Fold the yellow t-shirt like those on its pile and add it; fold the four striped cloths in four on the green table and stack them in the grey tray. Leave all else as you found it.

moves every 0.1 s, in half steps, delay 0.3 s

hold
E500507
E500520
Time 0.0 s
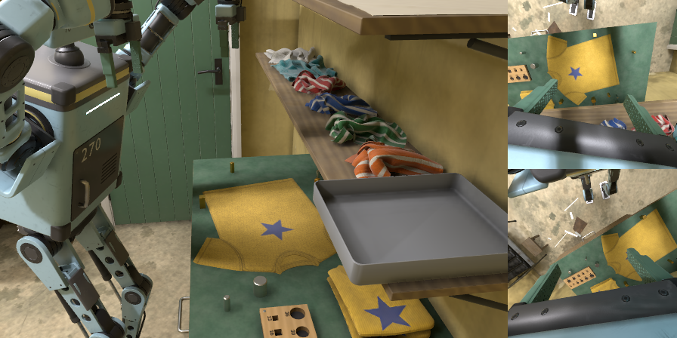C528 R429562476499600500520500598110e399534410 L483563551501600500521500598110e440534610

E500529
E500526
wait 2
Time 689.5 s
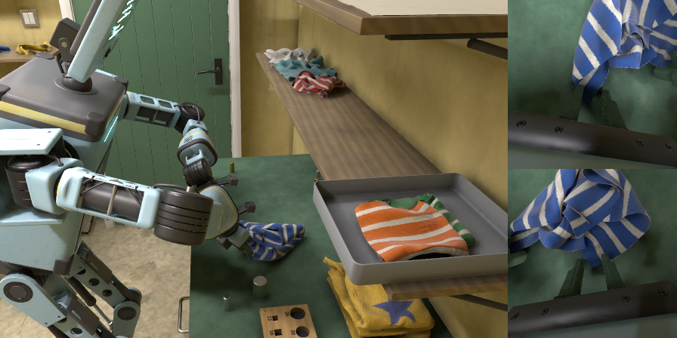C528 R496697491537588529567497426031e468609409 L484697522547588493479504402030e442633600

R500504500 L500506502
R500506500 L500506502
R500506500 L502506500
R500506500 L502506500
R500506500
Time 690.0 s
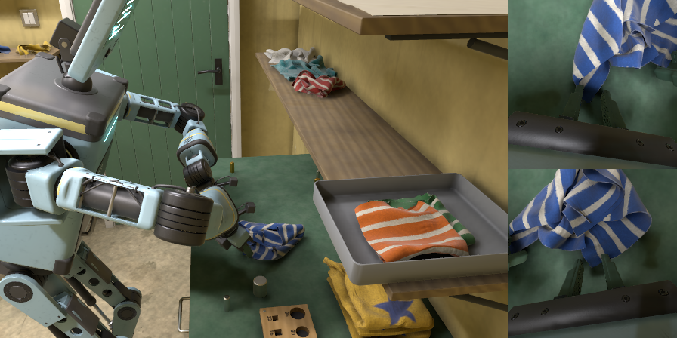C528 R496698491537588529567497426031e468609409 L484697523547588493480504402030e441634600

hold
hold
R500506500498500500496 L502506500500500500497
L502506502
R502506498
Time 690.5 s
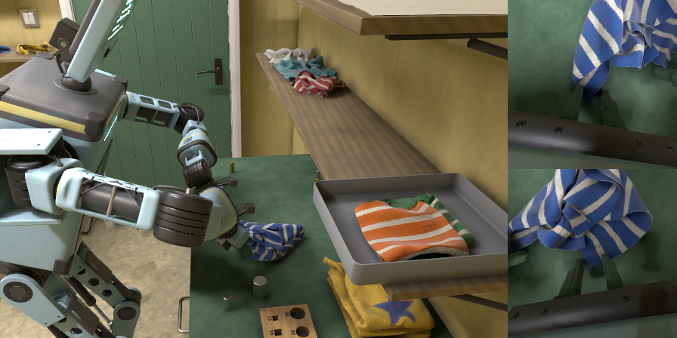C528 R496698491537588529567497426031e468610409 L484697522547588493480504402030e441634600

hold
R504504496500500500496 L502504500500500500496
hold
R504504496498500500496 L500506500500500502496
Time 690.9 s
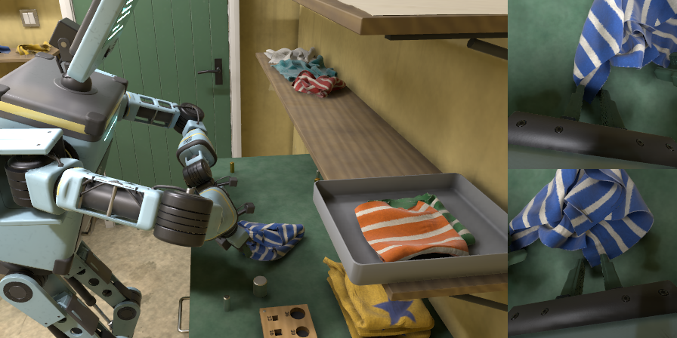C528 R496698491537588529567497426027e468610409 L484697523547588494480504402027e441634600

R504506496
L500504500
hold
R505506494498502500496 L500506500498500500496
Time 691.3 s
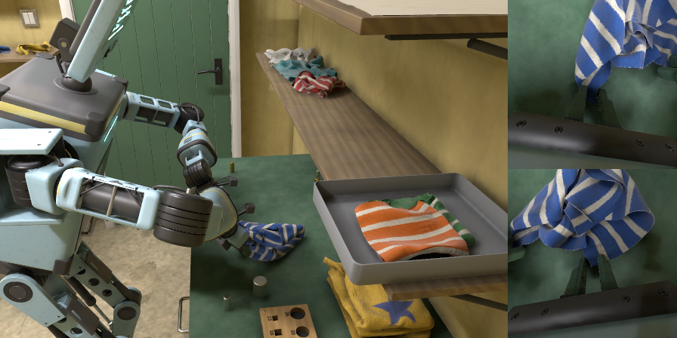C528 R496698491536588530568497426020e468610409 L484697523547588494480504402020e441634600

hold
R507504495
hold
R507506495498500498496 L500506500500500502497
hold
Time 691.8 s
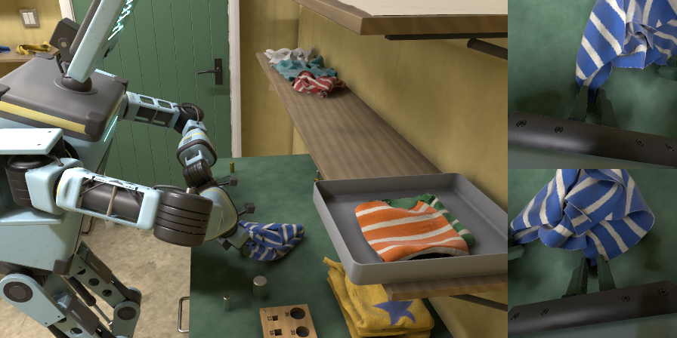C528 R496698491536588530567497426016e468610409 L484697523548588494480504402016e441634601

hold
hold
R505506494498502500497 L500506498500500502496
R505506494498502500497 L500506500
hold
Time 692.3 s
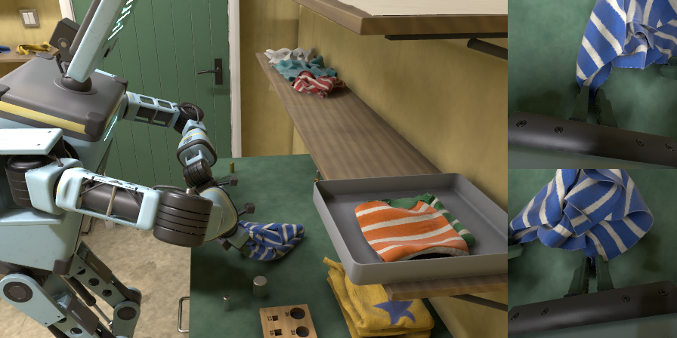C528 R496698491536588530568497426013e468610409 L484697524548588494480504402013e441634601

hold
R507506495498500500497 L500504498500500502497
hold
R507506495498502498503 L500506498500502500506
hold
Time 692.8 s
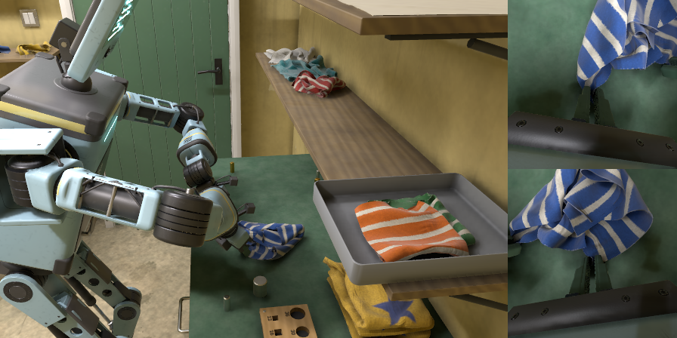C528 R496698491536588530567497426010e468610409 L484697524547588494480504402009e441634601

R504504496498500500495 L500506502500500502495
hold
R504506496 L500506500
hold
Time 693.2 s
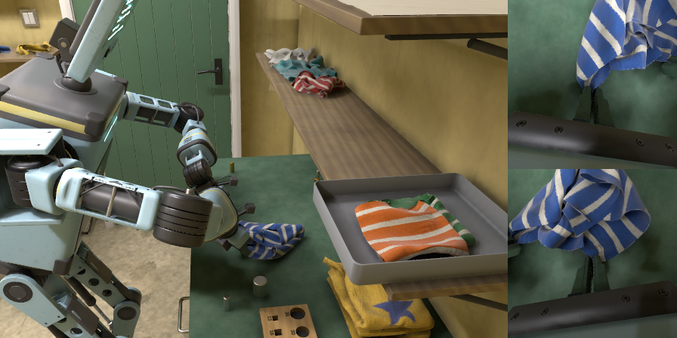C528 R496698491537588530567497426006e468610409 L484697524548588494479504402007e441634601

L500506498
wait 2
L500504498
R504504496
R504502496 L500502498
R504500498 L500498498
R502498498
L500498498
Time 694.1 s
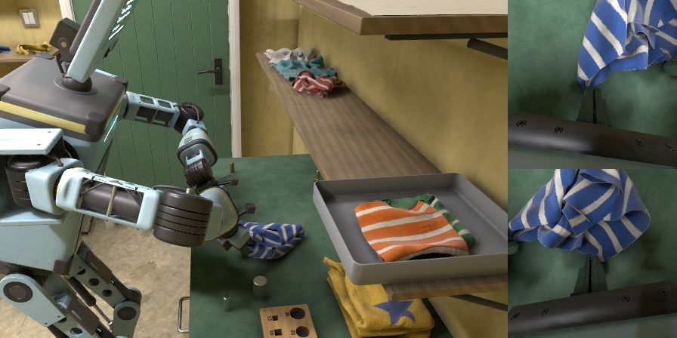C528 R496698490536588529568497426002e468610409 L484697524547588494480504402002e441634601

R500498500 L500498500
hold
L500500500
hold
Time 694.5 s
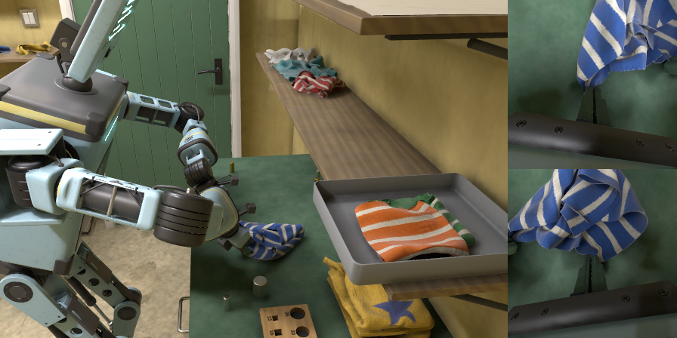C528 R497698490537588529567496426002e468609409 L484697524547588494479504402002e441634601

R500500500
R498494498 L500494500
R498484496 L500486502498504500500
R499476494502498502500 L500478504498506502500
R497468492502496504500 L497472506498508504500
R497458490502496504500 L499462508498510504500
